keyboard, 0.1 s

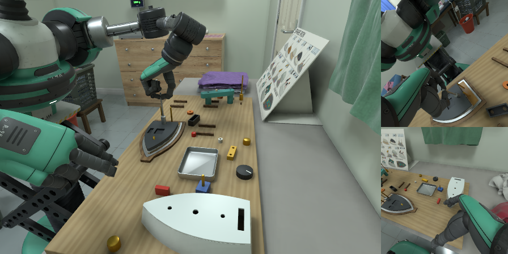R -193 210 292, -4 80 59, 96 20 -19, 96, tips 15 -9 124, 24 102 126, 7 103 125, -10 40 66, -21 39 60. L -101 241 608, -1 100 -1, 95 0 -33, 0, tips 18 -38 106, 19 -53 108, 6 -45 62, -10 -42 56, -22 -42 51. Base. Camera 364, -2 48 88, 100 4 0

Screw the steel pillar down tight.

L> e13
